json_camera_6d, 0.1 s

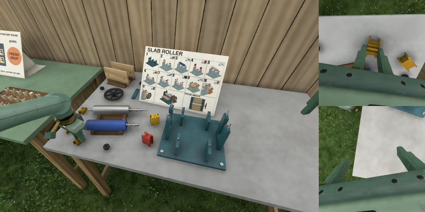R 391 50 329, 0 73 69, -24 -67 70, 110. L -352 141 648, 0 73 69, -89 -32 33, 25. Base. Head -6 43. Camera 566, 0 -73 -68
{"right": {"position": [0.391, 0.050, 0.329], "rotation": [-0.970, 0.166, -0.180, -0.244, -0.668, 0.703], "gripper": 0.110}, "left": {"position": [-0.352, 0.141, 0.648], "rotation": [-0.464, 0.608, -0.644, -0.886, -0.322, 0.334], "gripper": 0.025}, "base": [0.000, 0.000, 0.000], "head": [-0.097, 0.752]}

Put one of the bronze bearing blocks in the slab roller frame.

{"right": {"position": [0.391, 0.050, 0.329], "rotation": [-0.970, 0.166, -0.180, -0.244, -0.668, 0.703], "gripper": 0.110}, "left": {"position": [-0.352, 0.132, 0.640], "rotation": [-0.463, 0.610, -0.643, -0.886, -0.322, 0.333], "gripper": 0.018}, "base": [0.000, 0.000, 0.000], "head": [-0.097, 0.752]}
